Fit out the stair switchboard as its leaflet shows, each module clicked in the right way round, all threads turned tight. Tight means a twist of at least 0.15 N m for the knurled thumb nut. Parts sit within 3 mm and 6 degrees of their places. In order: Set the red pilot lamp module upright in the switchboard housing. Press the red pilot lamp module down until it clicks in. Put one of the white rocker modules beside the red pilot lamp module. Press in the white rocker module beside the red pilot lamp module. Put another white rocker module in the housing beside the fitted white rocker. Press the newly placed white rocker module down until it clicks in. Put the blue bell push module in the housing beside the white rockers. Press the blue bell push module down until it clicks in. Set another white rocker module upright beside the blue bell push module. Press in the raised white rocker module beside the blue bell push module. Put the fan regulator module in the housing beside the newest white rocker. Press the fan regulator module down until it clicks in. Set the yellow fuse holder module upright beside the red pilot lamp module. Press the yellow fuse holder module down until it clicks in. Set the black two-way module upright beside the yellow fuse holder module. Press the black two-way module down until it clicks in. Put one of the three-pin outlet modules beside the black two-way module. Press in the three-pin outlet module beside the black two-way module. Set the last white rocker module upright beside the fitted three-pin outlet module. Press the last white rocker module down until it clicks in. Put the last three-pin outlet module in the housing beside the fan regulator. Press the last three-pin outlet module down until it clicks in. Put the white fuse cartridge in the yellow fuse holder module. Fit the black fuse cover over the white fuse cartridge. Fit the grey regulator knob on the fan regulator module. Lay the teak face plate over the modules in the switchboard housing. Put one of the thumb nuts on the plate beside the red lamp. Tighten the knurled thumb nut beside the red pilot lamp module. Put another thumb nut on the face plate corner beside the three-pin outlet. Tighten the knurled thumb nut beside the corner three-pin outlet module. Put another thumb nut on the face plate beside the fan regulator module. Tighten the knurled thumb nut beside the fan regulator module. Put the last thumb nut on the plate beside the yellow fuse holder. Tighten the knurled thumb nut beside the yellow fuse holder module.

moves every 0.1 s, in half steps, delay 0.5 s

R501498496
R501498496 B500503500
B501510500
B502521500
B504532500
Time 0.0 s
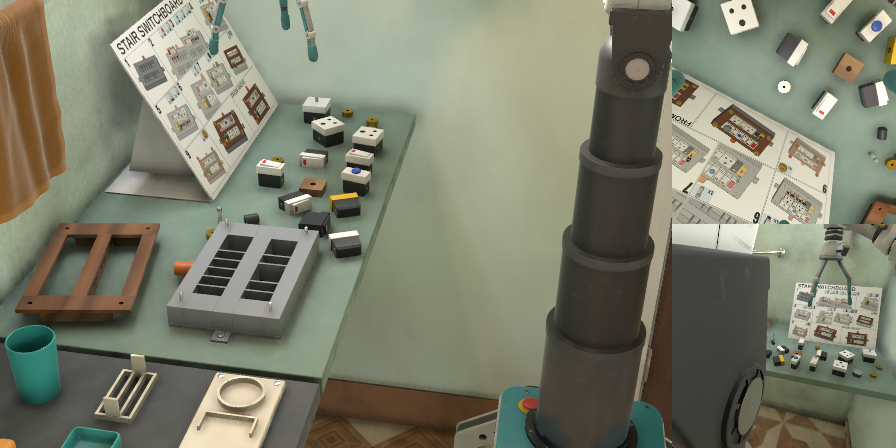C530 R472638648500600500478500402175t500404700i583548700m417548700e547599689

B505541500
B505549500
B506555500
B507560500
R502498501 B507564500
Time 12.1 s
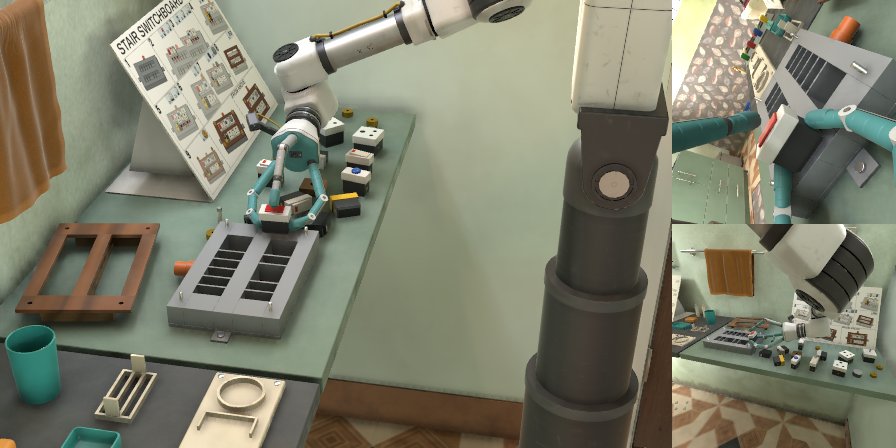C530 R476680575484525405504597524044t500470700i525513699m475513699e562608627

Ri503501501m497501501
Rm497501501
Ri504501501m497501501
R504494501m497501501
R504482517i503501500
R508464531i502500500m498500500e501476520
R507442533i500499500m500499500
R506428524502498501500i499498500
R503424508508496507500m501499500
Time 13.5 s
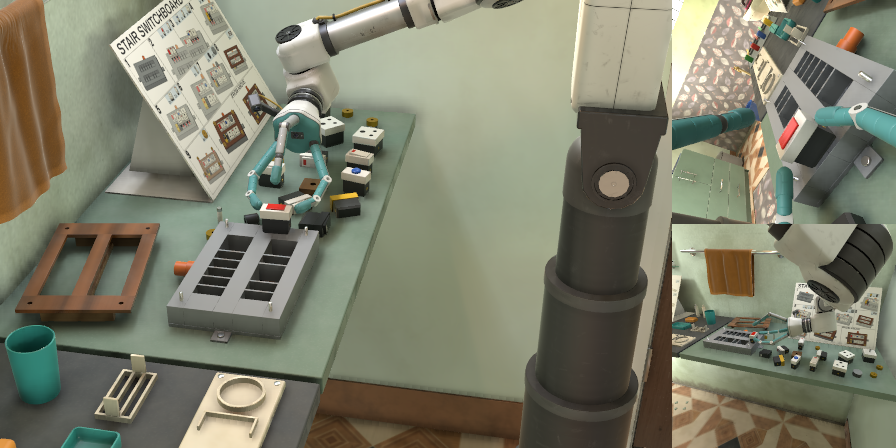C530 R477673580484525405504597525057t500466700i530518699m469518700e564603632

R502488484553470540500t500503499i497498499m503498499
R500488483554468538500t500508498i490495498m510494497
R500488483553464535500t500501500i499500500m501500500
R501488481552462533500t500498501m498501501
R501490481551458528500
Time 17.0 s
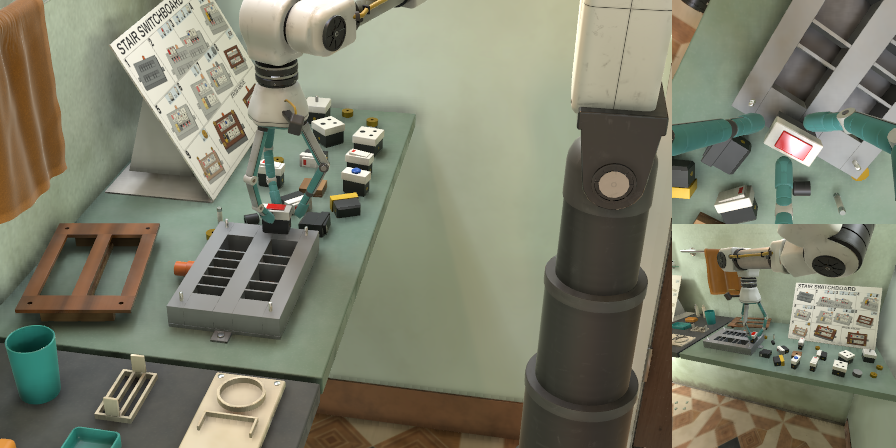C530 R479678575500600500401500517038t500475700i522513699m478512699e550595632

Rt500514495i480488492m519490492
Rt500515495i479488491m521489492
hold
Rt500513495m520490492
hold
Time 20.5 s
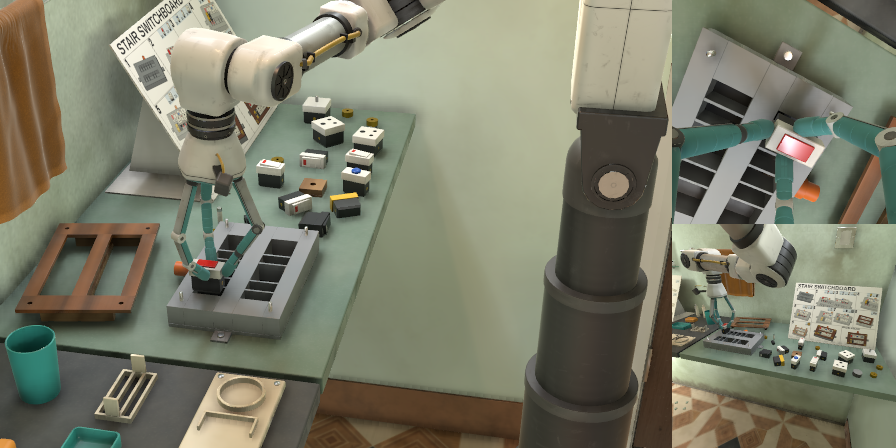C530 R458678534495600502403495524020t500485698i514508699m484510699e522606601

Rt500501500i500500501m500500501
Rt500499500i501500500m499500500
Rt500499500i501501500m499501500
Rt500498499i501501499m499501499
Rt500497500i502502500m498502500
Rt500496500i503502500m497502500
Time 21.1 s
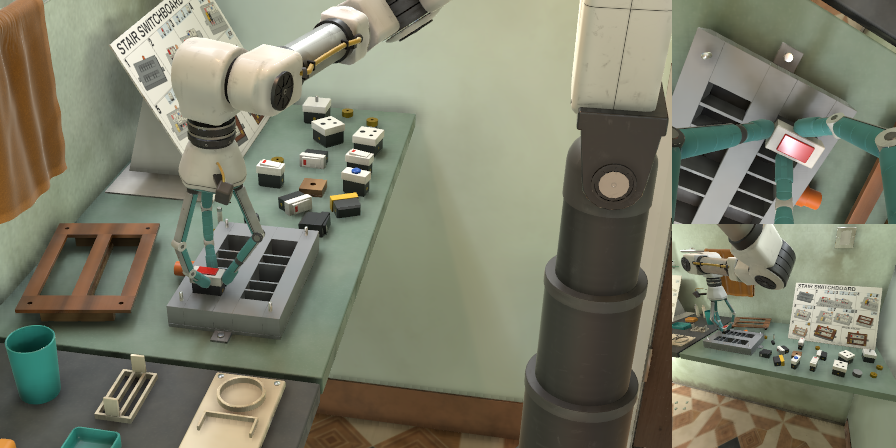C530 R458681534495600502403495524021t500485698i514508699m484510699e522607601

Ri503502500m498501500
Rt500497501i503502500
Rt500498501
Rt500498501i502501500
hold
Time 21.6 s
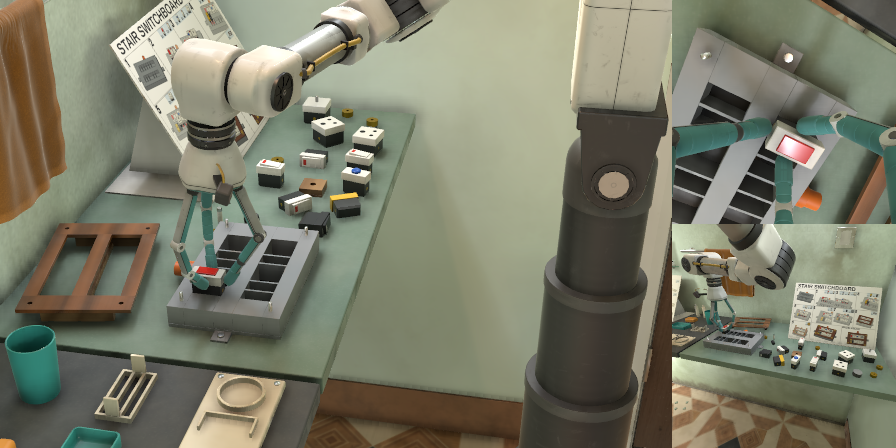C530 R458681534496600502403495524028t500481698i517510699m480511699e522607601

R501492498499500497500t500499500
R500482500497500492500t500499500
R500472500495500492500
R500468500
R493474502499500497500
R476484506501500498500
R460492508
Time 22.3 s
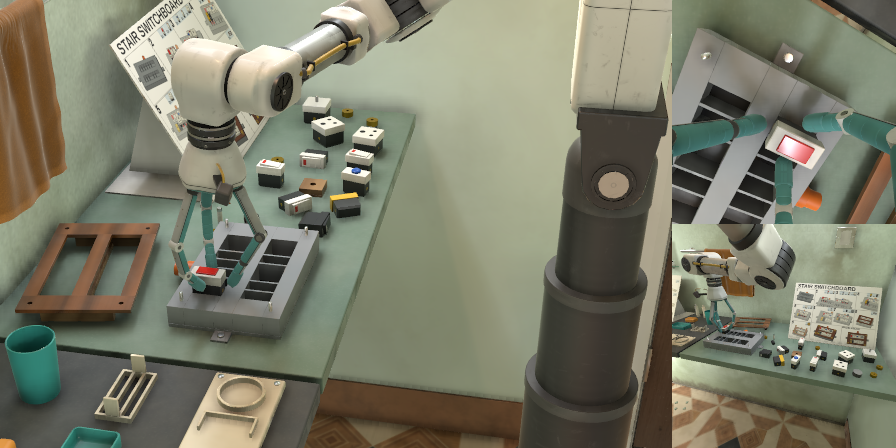C530 R458681534496600502403496524035t500477699i521512699m479512699e522607601

R453496510
R461504507
R479516505
R493524502
R501526498
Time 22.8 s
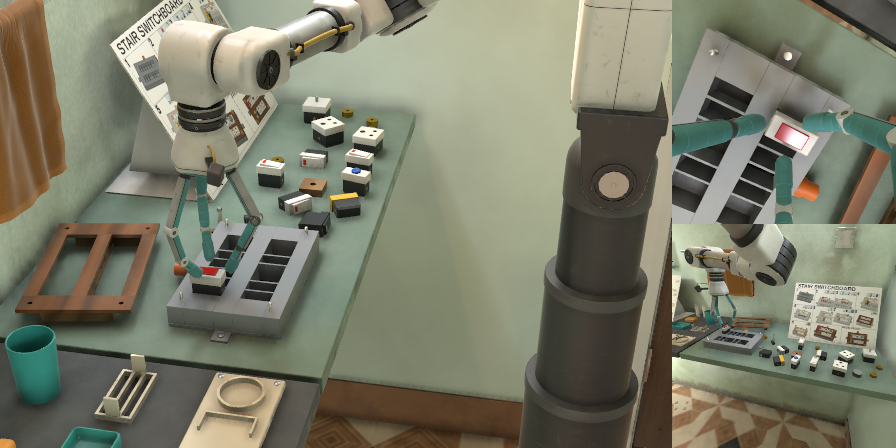C530 R457676534500600499403500524036t500476699i521512699m479512699e520604601

R503530497
R501530496t500499501
R503532497
R503528499
hold
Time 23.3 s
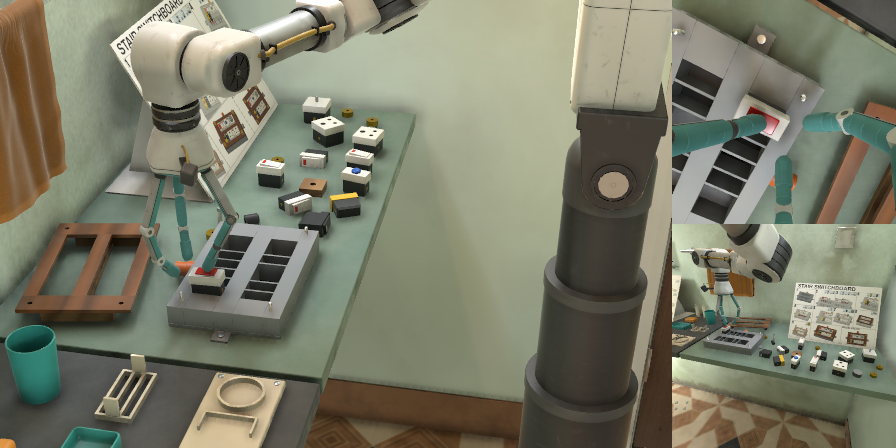C530 R450677536500600499403500524035t500476699i521512699m479512699e517603598

Rt500499502
hold
Rt500498502
R503514499
R503498499t500498502e501496509
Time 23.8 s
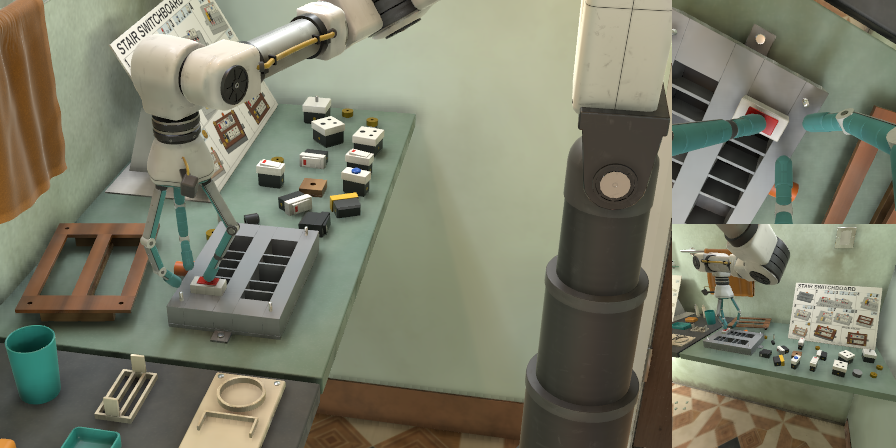C530 R450681536501600499403501524036t500476699i521512699m479512699e518604597

R504478501e500488517
R509462523
R516450549t500499500i501500500m499501500
R526460589t500500499
R533478620500502500500
R540494642t500501499
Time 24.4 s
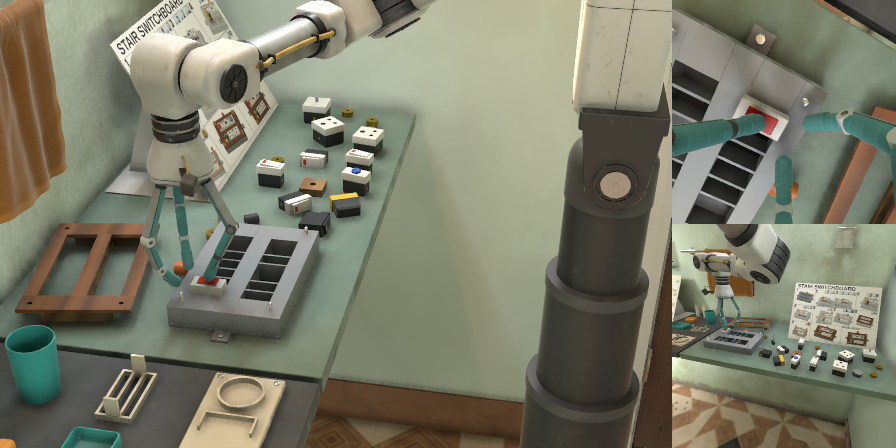C530 R450681536501600499403501524036t500476700i521512699m479512699e518604597

R542498649500504500500e579470596
R543498651
R541496651
R542498649501502498500
R540498648
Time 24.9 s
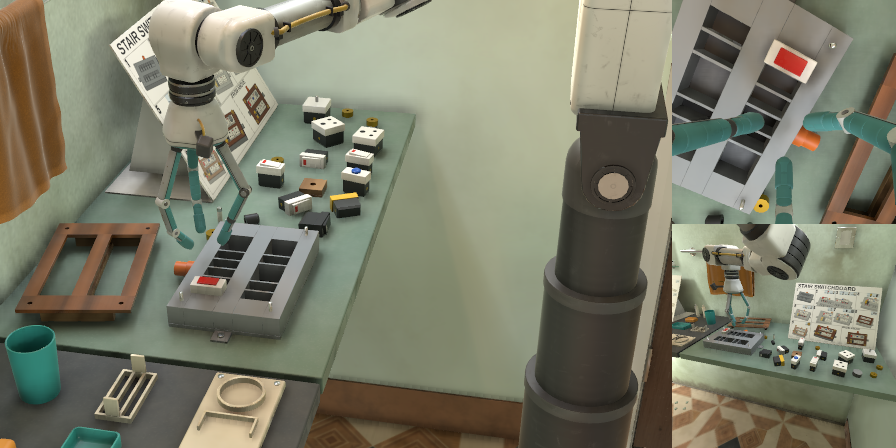C530 R454674553500600499403500525038t500474700i522512699m478513699e523600609

R540498648
R540498648502502501500
R542498649502504501500e572452551
R541498644
R533496626
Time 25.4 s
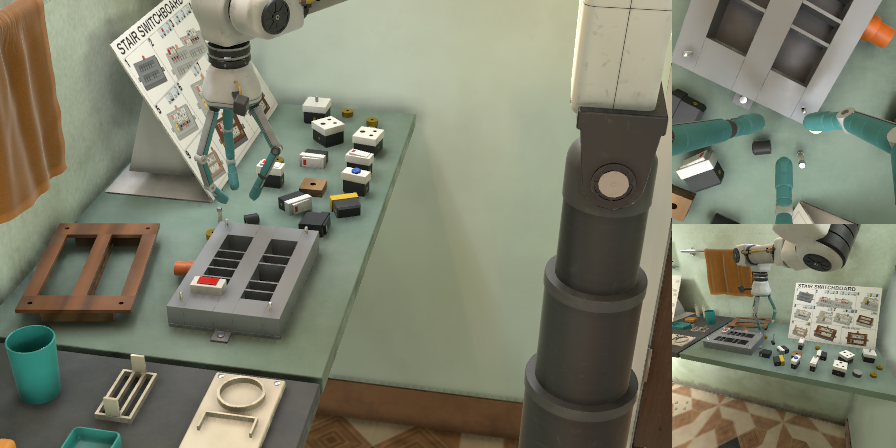C530 R463674586500600499404500527038t500475700i522512699m478513699e541594629

R528498601
R518496560
R509496527
hold
hold
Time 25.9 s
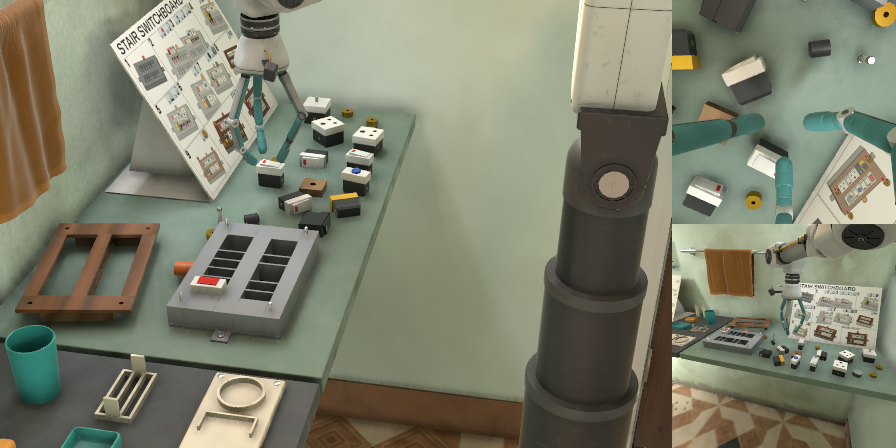C530 R471674618500600500404500529038t500475700i522512699m478513699e558584640

hold
R499518497
R497538497501500498500
R497550497
R499544497
R501538496
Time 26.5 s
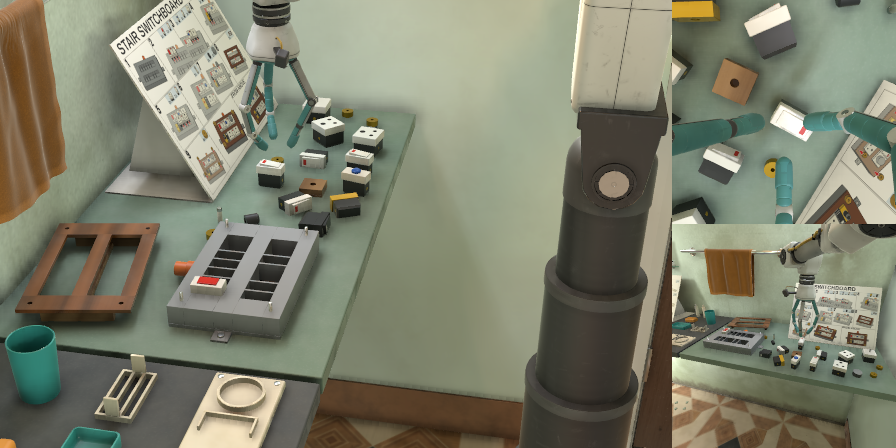C530 R474674629500600500404500529038t500475700i522512699m478513699e563581643

R501532496
R501522498
R501512498
hold
Rt500503500i498499500m502499500
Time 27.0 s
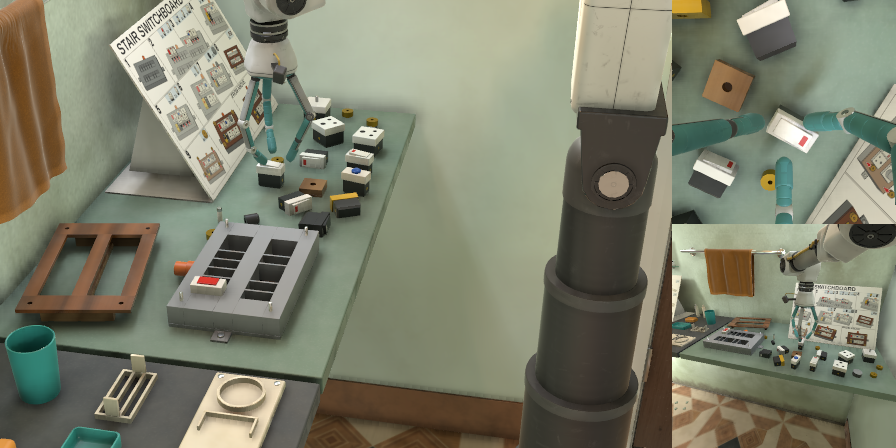C530 R473681629501600500404501529038t500475700i522512699m478513699e561584641

Rt500505500i493496500m507496500
Rt500505500i492495500m508495500
Rt500505500i496498500m504498500
Rt500501500i499500500
Rt500506498i492496497m509495497
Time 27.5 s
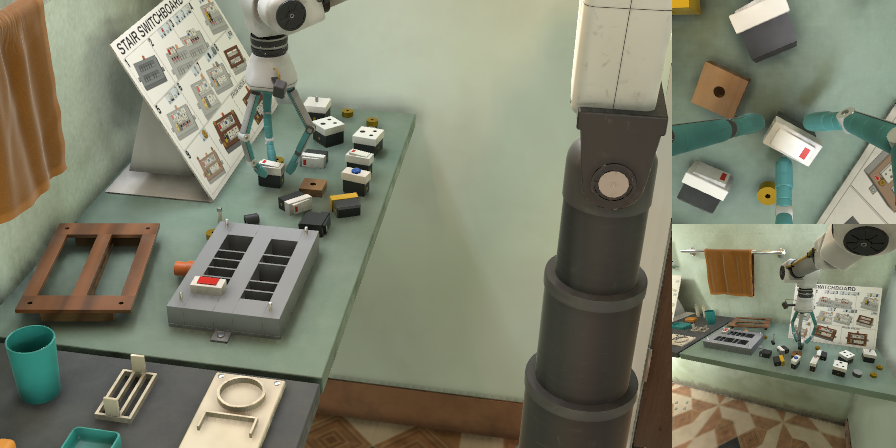C530 R473686629501600500404501529038t500475700i522512699m478513699e560586640

Rt500512496i483491494m517490494
Rt500516494i479488491m521488491
hold
Ri480489492
Rt500513496m520489492
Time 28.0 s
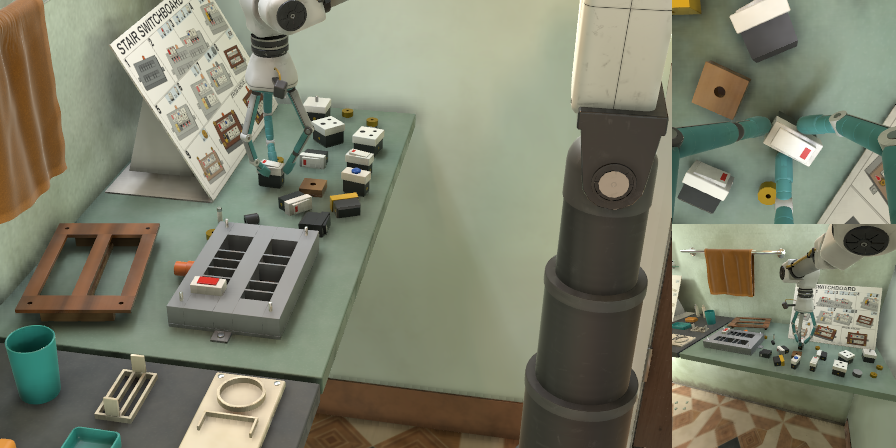C530 R473686629501600500404501529026t500481700i517509700m483510700e560586640

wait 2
R501464496
R500432494
R498408478
R496408455
R488432414500498500500i479490492m521490492e479488498
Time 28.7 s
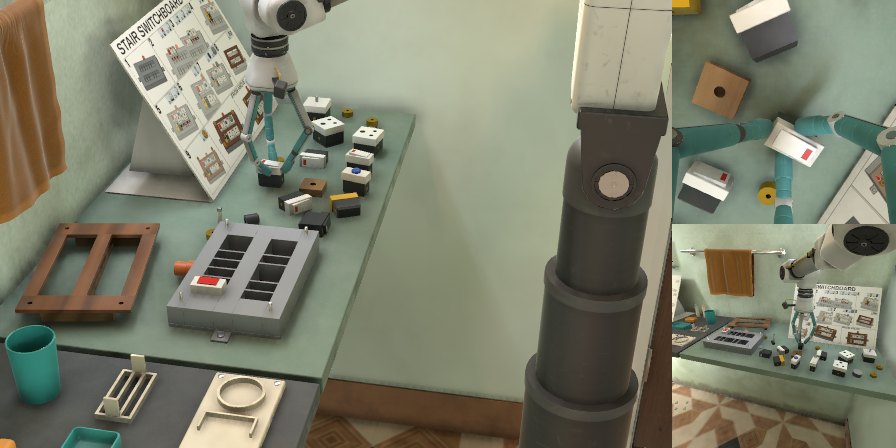C530 R473686629501600500404501529021t500484698i515508699m485508699e560586640

R482464380500496500500
R478486357
R477496348500496500500
R477496348499496502500
R479496347499496502500
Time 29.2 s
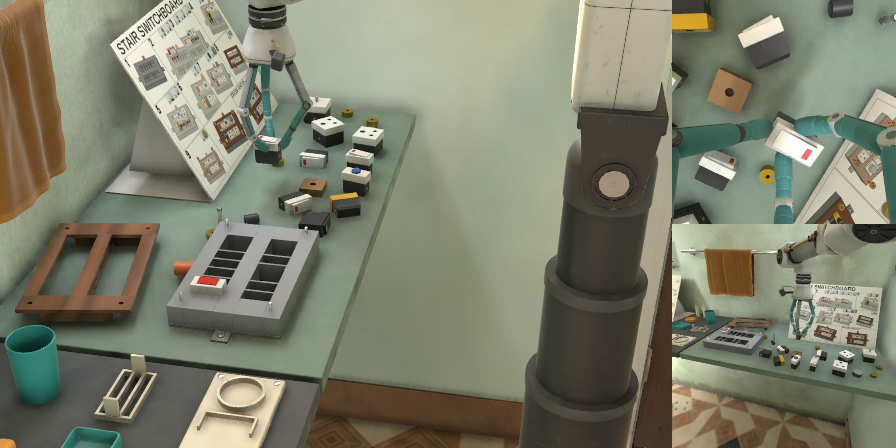C530 R473672624500600500404500529021t500484698i515508699m485508699e561582642

R479496348499496502500e433538446
R479498348e429534441
R477498348501496503500
R478498346
R479496348499496502500
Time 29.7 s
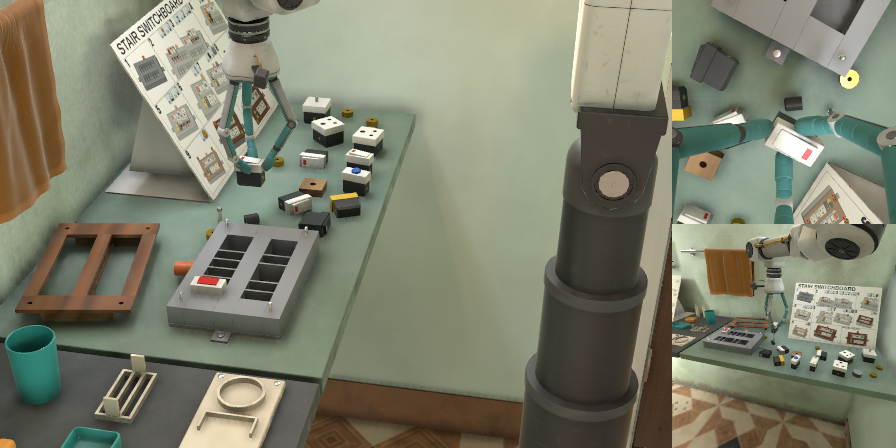C530 R468670597500600500403500526021t500484698i515508699m485509699e550588636

R479498353499496502500
R483510378
R488522408t500512496i478491491m522490491
R495520447e480510469
hold
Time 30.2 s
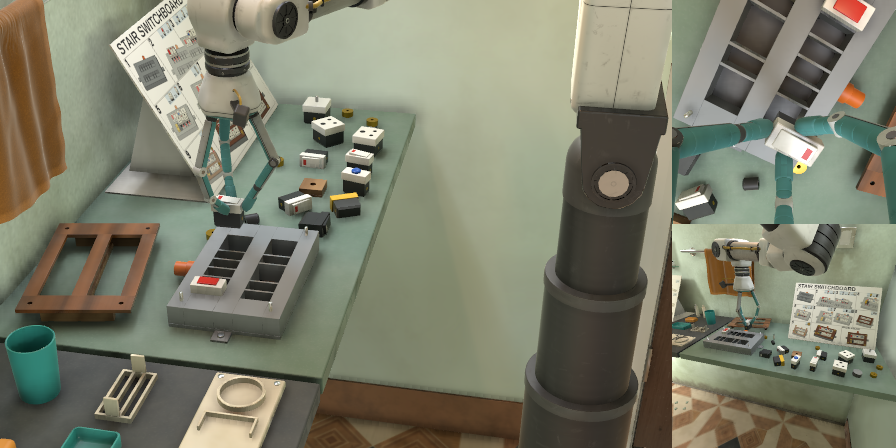C530 R462670561499600500403499523021t500484698i515508699m485509699e534596622

hold
hold
hold
hold
R505510498503498503500
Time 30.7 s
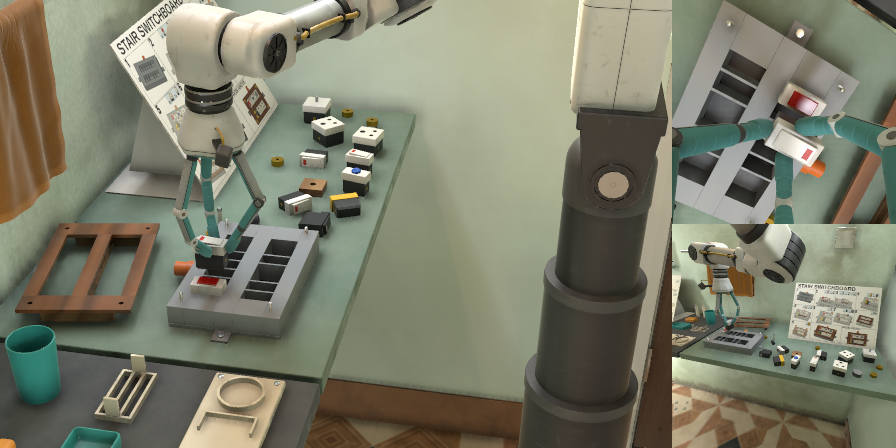C530 R459673540499600500402498522021t500484698i515508699m485509699e523602607

R507522498505496504500
R507528498
R503528497m522491491
R501526498
R501524496
R503516497
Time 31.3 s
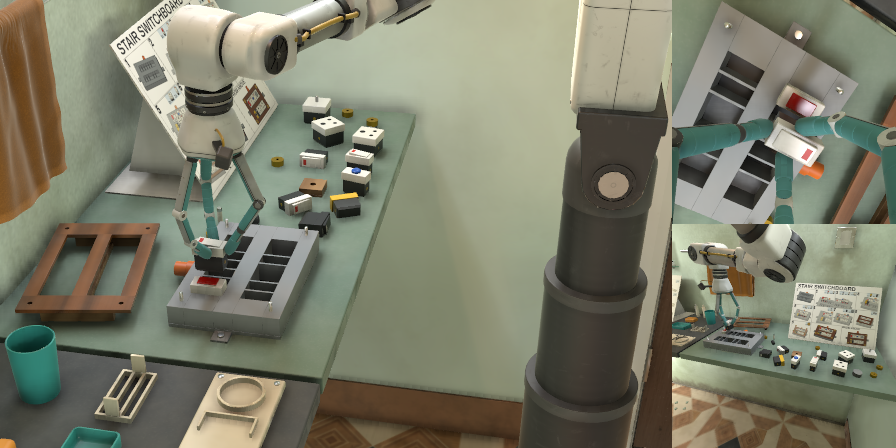C530 R459673540498600500402498521021t500484698i515509699m485509699e523602607

hold
hold
hold
Rt500505498i488496496m512495496
Rt500501500i500500501m500500501
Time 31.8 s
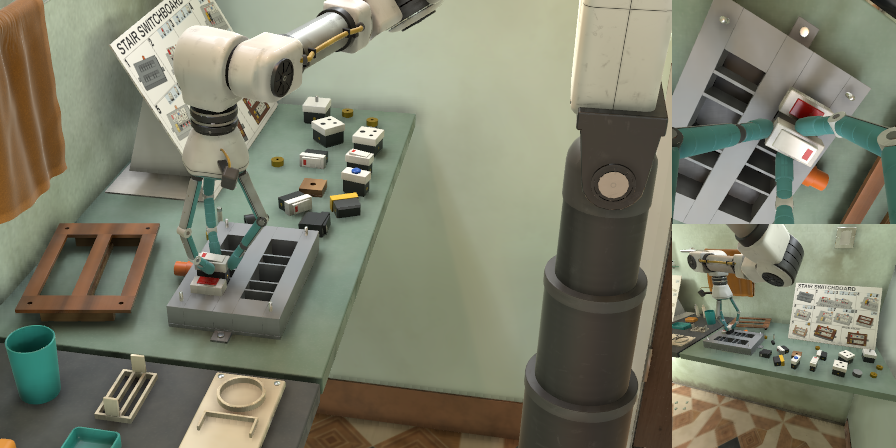C530 R459679540497600502402496520021t500484698i515509699m485509699e524604606

Rt500499500i501500500m499500500
Rt500498500i501501500m499501500
Rt500498500i501501500m499501500
Rt500497500i502501500m498501500
Rt500498500i503502500m498502500
hold
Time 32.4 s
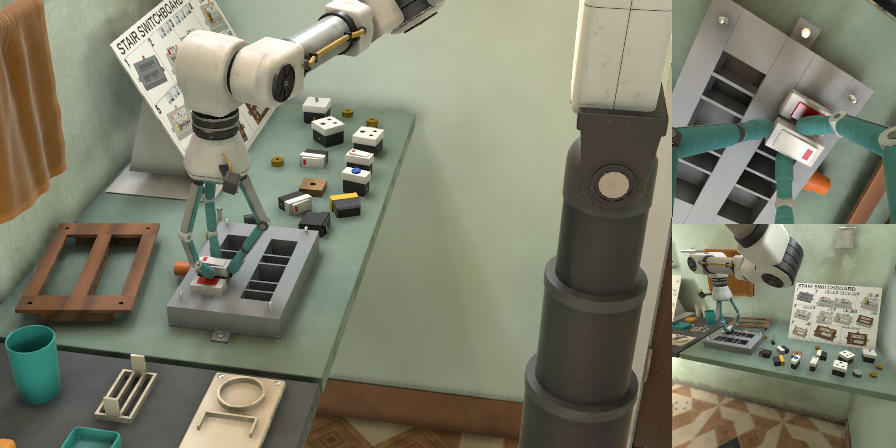C530 R459680540496600502402496520024t500483698i516509699m484510700e524605605

hold
Ri502502500m500500499
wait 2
R499492497499500497500
R499482497498500495500i500500501
R498472499496500494500t500499500m499500500
R501468498t500498501m498500501
R494474500499500497500t500497501
R477484504i501500500
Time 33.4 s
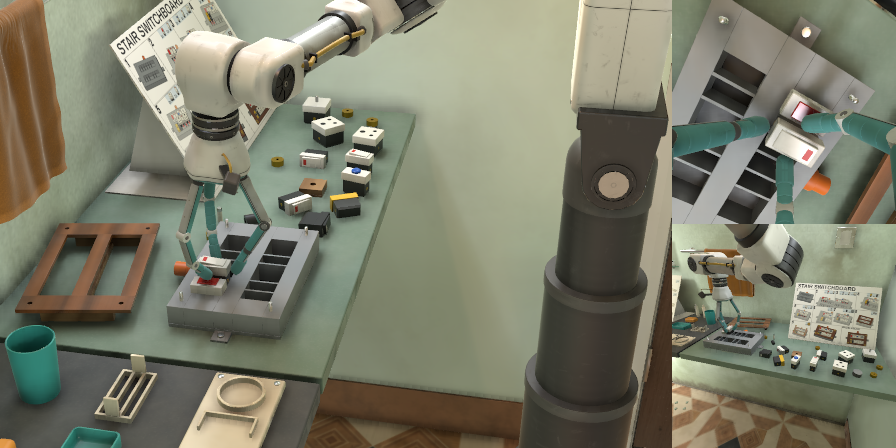C530 R460681540497600502402496520031t500479698i520512699m481512699e525605605

R461492507
R454496508
R463504507
R481516505
R493524502
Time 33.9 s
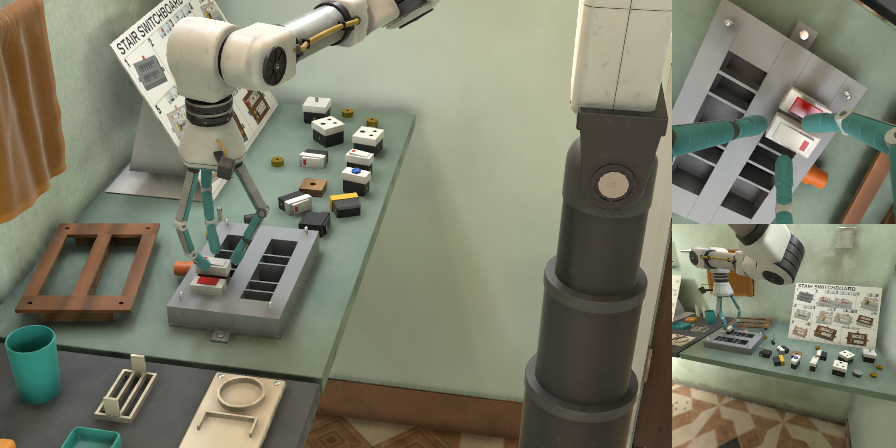C530 R459676540500600500402500520034t500477699i520512699m479512699e523603606

R500526500
R503532499t500498501
R503532499
R504534500
Rt500498502
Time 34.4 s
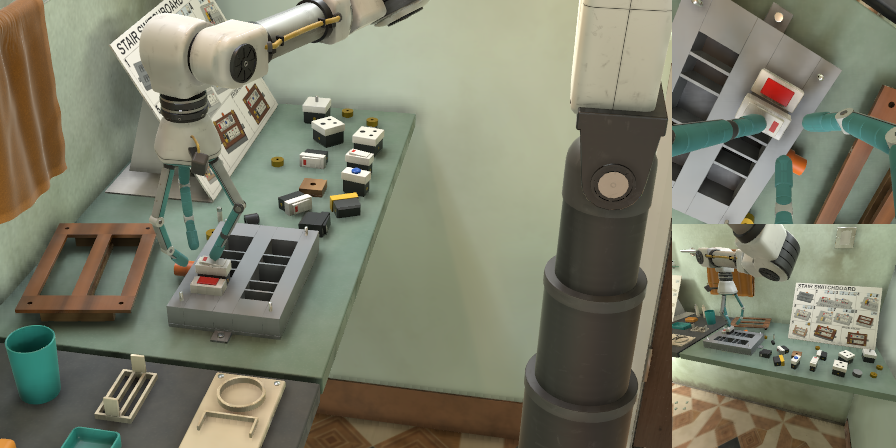C530 R451676542500600500402500520035t500476699i521512700m479512699e520602603

hold
hold
R502498501t500498502
R505478504e502488516
R516462521501502503500t500498502e514482537
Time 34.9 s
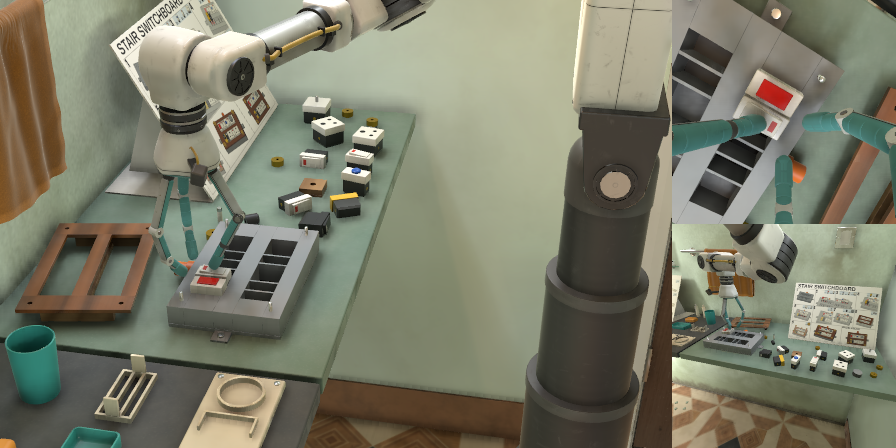C530 R451681542501600500402501520035t500476698i521512700m479512699e520603602

R532450544501504503500t500499500i501501500m499501500
R557462582499506502500t500500499
R573478611500508500500
R584492628500508500500
R586496634500508500500
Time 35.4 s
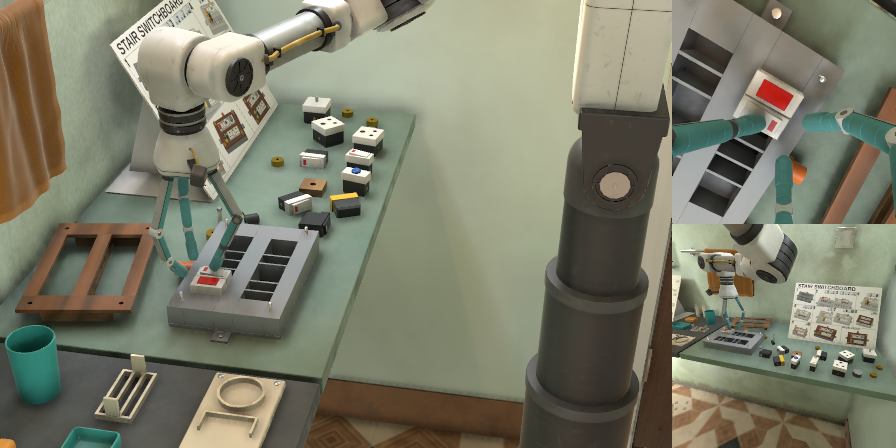C530 R451680543501600500402501520036t500475700i521512700m479512699e520603602

R588498634501508498500e610458598
R586496634501508498500
R586496634501508498500
R586498634501510498500
R588498634501510498500
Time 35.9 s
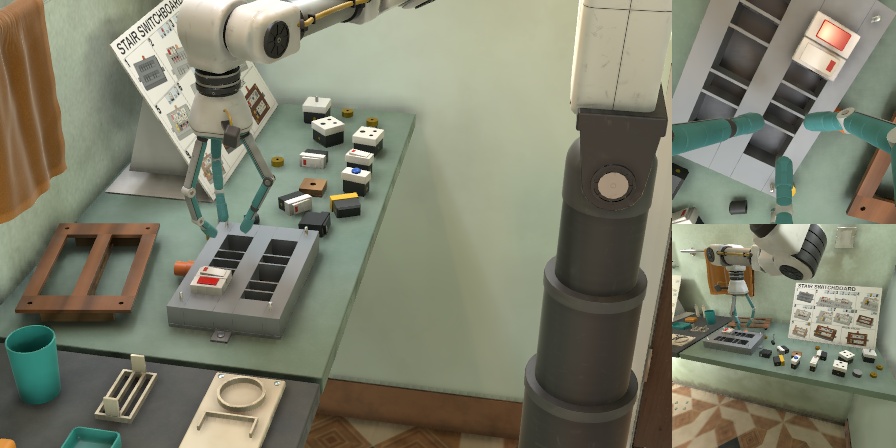C530 R462674561499600500403499524038t500474700i522513700m478513699e533599619

R588498634501510498500
R586496634500508500500
R586496634500508500500
R586496634500508500500
R585496631500508500500
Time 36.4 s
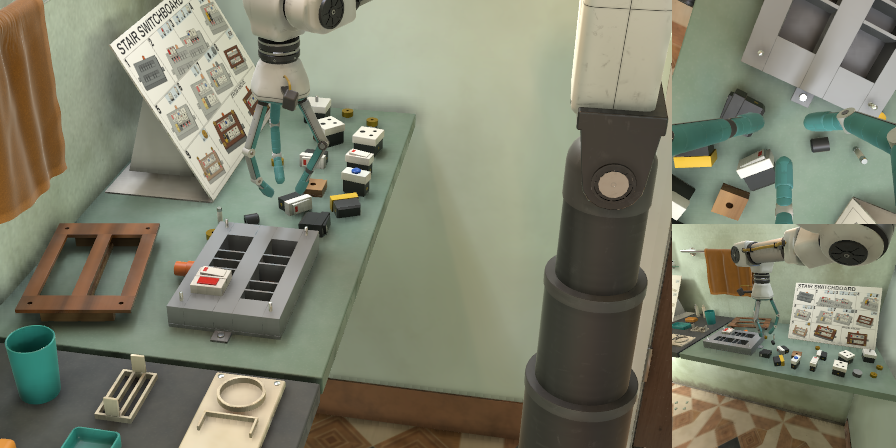C530 R479674587500600500404500529038t500474700i522513700m478513699e558589638

R574496614500508500500
R559496591
R537498555
R517498524502502501500
R507498505
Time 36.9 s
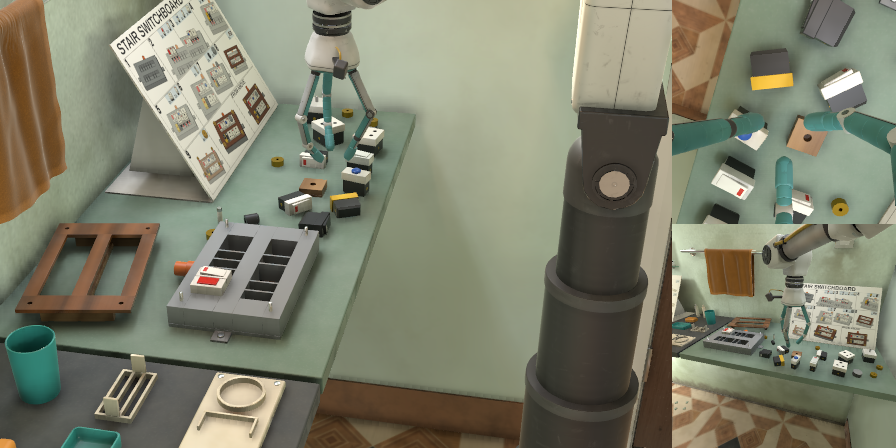C530 R500674620500600500407500537038t500474700i522513700m478513699e582572648

hold
hold
R501514496501500498500
R501530498
R501542498
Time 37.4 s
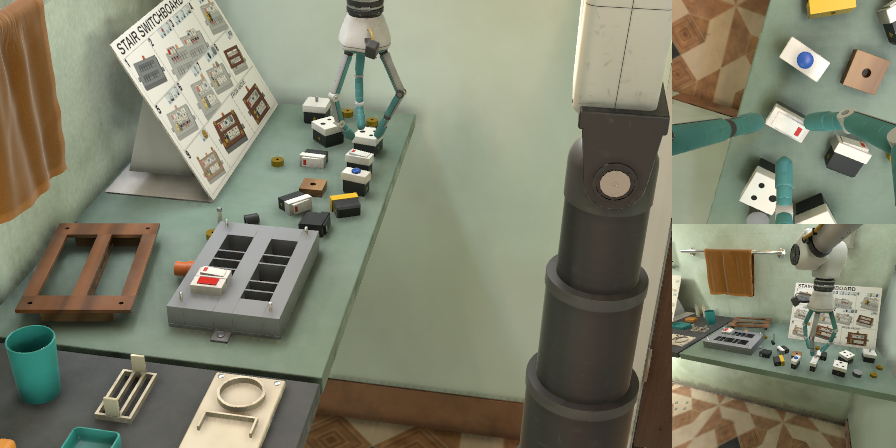C530 R511674638500600500408500540038t500474700i522513700m478513699e593560650

R503546499
R503546499
R503542497500498500500
R503528499
hold
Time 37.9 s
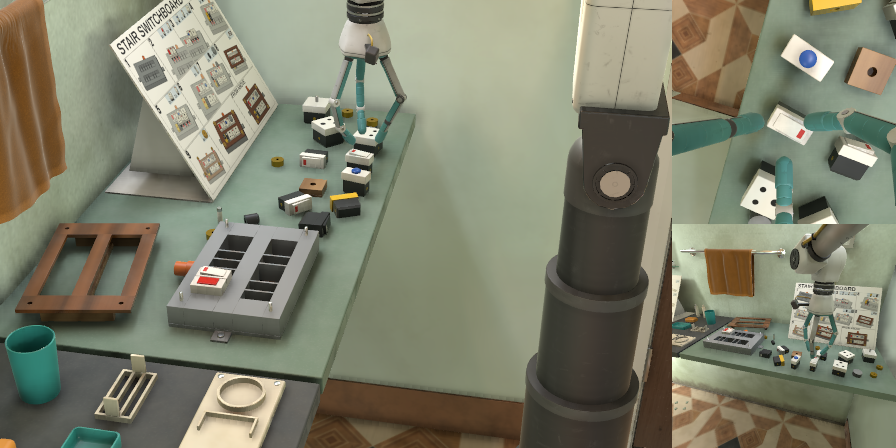C530 R511676638500600500409500541038t500474700i522513700m478513699e592562650

hold
Rt500503500i498498500m502499500
R501498498t500505500i496497500m504497500
Rt500505500i496497500
Rt500505500i495498500m504498500
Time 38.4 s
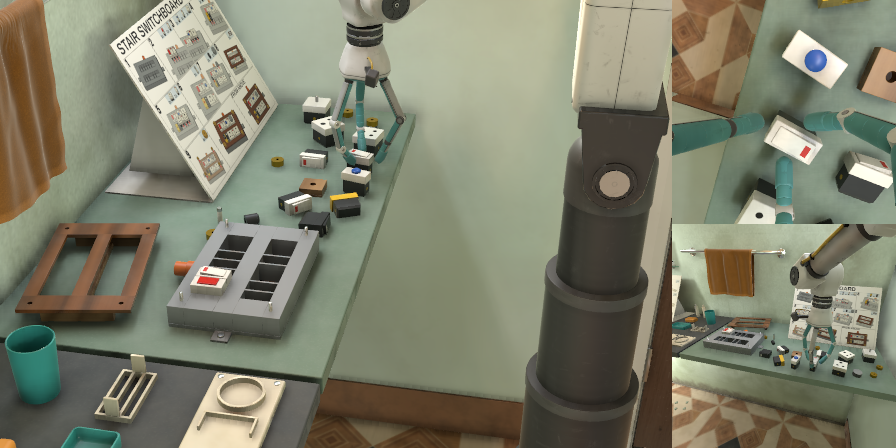C530 R511686638501600500408501540038t500474700i522513700m478513699e590567649

Rt500505500i495498500m504498500
Rt500502500i498499500m502499500
Rt500507498i491495497m509495497
Rt500513495i483490493m517491493
Rt500516494i479488491m521488491
hold
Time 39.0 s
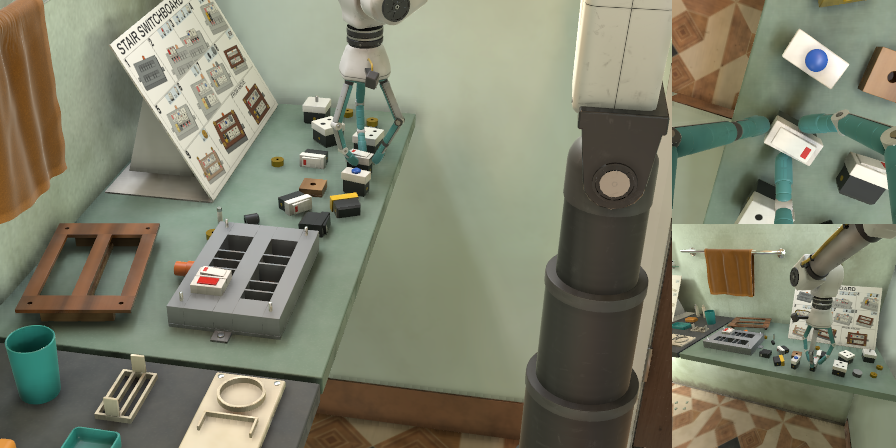C530 R511686638501600500408501540029t500479700i518510700m482510699e590567649

Rt500513495
hold
hold
R501464496t500512496m520489492
R500432494
